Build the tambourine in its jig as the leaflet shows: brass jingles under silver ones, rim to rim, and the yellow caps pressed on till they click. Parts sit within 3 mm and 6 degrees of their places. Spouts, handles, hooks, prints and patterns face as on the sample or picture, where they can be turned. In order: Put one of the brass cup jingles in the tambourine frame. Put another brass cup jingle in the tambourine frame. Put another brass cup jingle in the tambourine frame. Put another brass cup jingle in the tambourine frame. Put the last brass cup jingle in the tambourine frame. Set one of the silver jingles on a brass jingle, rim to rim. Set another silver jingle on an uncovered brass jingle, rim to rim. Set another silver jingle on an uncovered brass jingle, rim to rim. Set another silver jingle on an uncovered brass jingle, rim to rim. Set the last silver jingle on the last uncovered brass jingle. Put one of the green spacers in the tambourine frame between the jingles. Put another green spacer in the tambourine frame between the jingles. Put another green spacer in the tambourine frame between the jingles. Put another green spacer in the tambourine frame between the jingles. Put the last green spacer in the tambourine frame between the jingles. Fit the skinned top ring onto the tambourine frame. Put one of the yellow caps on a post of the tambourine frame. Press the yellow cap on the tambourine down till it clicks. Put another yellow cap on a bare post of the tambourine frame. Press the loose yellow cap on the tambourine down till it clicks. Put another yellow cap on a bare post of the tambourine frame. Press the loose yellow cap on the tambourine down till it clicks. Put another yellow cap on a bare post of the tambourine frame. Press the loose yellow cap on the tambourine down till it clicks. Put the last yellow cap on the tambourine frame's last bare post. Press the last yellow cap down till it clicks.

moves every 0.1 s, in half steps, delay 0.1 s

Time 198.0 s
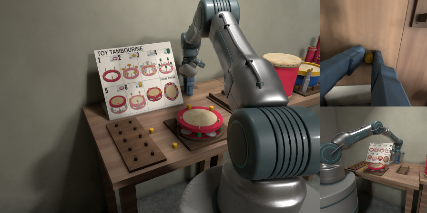C529 R533624506502599489519489402019e539524424

hold
hold
R500498497
R500492497
R500486497
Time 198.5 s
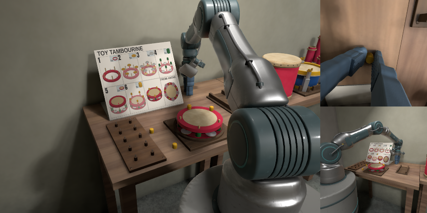C529 R533624506502599489519489402015e539523424

R500476497
R500470497
R500478497
hold
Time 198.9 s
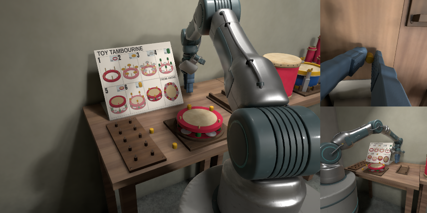C529 R533620506502599489519489402015e539521423

R500498497
hold
hold
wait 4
R500486490
